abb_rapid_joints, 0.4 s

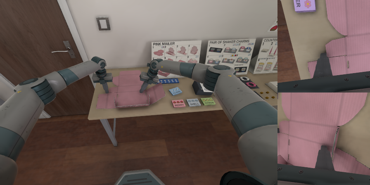R joints 75 24 -94 66 -80 61 -143, 718 -80 15, 0 38 -92, 1 -92 -38, 0. L joints 72 22 -84 61 76 -82 40, 740 191 12, 0 1 -100, 1 -100 -1, 0. Torso joints 734. Base. Head -5 48. Camera 130 -7 658, 67 -6 -74, -9 -100 0
T_ROB_R: MoveAbsJ [75.1,23.6,-94.0,66.1,-80.4,60.6,-143.3], vmax, fine, tool0;
T_ROB_R: g_MoveTo 0.0;
T_ROB_L: MoveAbsJ [72.3,22.4,-83.9,61.1,75.5,-81.6,39.7], vmax, fine, tool0;
T_ROB_L: g_MoveTo 0.0;
Set_torso [734.4];
Set_base [0.0,0.0,0.0];
Set_head [-5.1,48.0];

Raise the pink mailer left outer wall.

T_ROB_R: MoveAbsJ [74.2,22.8,-94.4,65.0,-80.8,60.0,-143.7], vmax, fine, tool0;
T_ROB_R: g_MoveTo 1.3;
T_ROB_L: MoveAbsJ [72.5,22.6,-83.0,61.9,76.3,-81.6,40.0], vmax, fine, tool0;
Set_torso [733.1];
Set_base [0.0,-0.1,0.0];
